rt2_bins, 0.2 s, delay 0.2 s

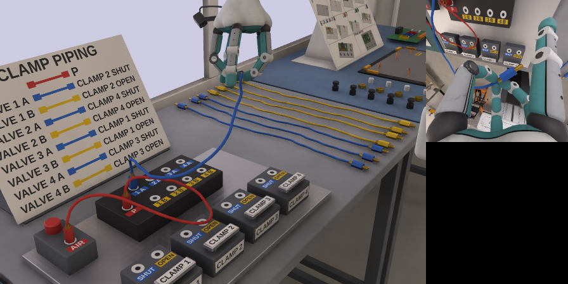R 504 146 255, -22 24 -95, -75 -66 0, 2, tips 0 -11 133, 100 -33 140, 6 6 133, -5 5 134, -89 -29 145. Base. Camera -2 843 558, 57 -69 -45, -77 -64 -1

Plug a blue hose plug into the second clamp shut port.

0 105 159 138 141 140 132 255 128 128 128 128 128 128 128 128 128 128 128 128 128 128 128 128 128 128
